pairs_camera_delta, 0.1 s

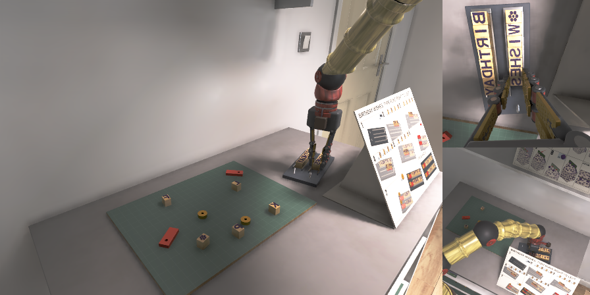R 321 46 884, 1 91 40, 83 22 -52, 23. Base. Camera 445, -1 -91 -40

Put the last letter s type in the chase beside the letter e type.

position x=+0 y=+0 z=+0 grip=+10 | base forward=+0 left=+0 turn_left=+0.0
